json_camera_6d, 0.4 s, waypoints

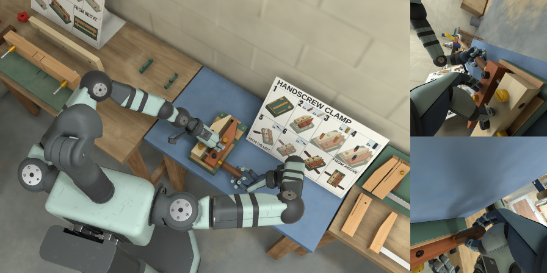R 115 135 1371, -82 -52 23, -47 85 23, 25, tips 14 19 104, 20 57 105, 5 57 105, -8 34 50. L 29 25 1385, 24 15 96, -81 -52 28, 48, tips 13 -9 104, 20 -70 105, 6 -70 105, -8 -34 55. Base. Camera 2215, 0 -41 -91
{"right": {"position": [0.115, 0.135, 1.371], "rotation": [0.317, -0.077, 0.945, -0.472, 0.852, 0.227], "gripper": 0.025, "thumb": [0.014, 0.019, 0.104], "index": [0.020, 0.057, 0.105], "middle": [0.005, 0.057, 0.105], "ring": [-0.008, 0.034, 0.050]}, "left": {"position": [0.029, 0.025, 1.385], "rotation": [-0.539, 0.842, 0.001, -0.808, -0.518, 0.279], "gripper": 0.048, "thumb": [0.013, -0.009, 0.104], "index": [0.020, -0.070, 0.105], "middle": [0.006, -0.070, 0.105], "ring": [-0.008, -0.034, 0.055]}, "base": [0.000, 0.000, 0.000]}

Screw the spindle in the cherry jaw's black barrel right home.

{"right": {"position": [0.116, 0.136, 1.370], "rotation": [0.563, -0.697, 0.445, -0.065, 0.499, 0.864], "gripper": 0.033, "thumb": [0.014, 0.015, 0.104], "index": [0.020, 0.062, 0.105], "middle": [0.005, 0.062, 0.105], "ring": [-0.008, 0.034, 0.050]}, "left": {"position": [0.028, 0.027, 1.388], "rotation": [-0.541, 0.841, 0.002, -0.809, -0.520, 0.275], "gripper": 0.048, "thumb": [0.014, -0.009, 0.105], "index": [0.020, -0.069, 0.105], "middle": [0.006, -0.070, 0.105], "ring": [-0.008, -0.034, 0.055]}, "base": [0.000, 0.000, 0.000]}
